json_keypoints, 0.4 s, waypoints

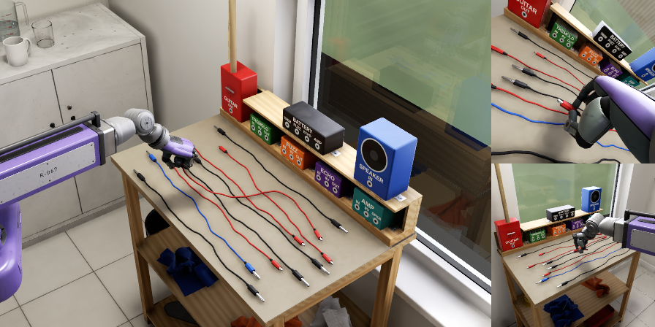R 591 282 937, 0 3 -100, 100 7 0, 0, tips 18 38 104, 19 57 103, 7 33 70, -8 29 64, -17 31 57. Base. Camera 362 -1156 2053, 22 76 -61, 96 -28 0
{"arm": {"points": [591.4, 278.7, 1057.3, 581.3, 281.5, 937.3, 601.3, 282.9, 937.4], "thumb": [18.0, 38.4, 104.0], "index": [19.2, 56.8, 103.1], "middle": [7.0, 32.8, 70.4], "ring": [-7.6, 28.7, 64.4], "little": [-16.7, 31.1, 56.8]}, "base": [0.0, 0.0, 0.000]}

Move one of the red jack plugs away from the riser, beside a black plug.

{"arm": {"points": [558.1, 327.9, 1048.2, 548.0, 329.4, 928.2, 567.3, 334.4, 928.3], "thumb": [21.5, 62.4, 83.5], "index": [24.0, 35.6, 85.6], "middle": [6.9, 32.8, 70.2], "ring": [-8.0, 29.0, 63.7], "little": [-15.9, 31.2, 57.3]}}
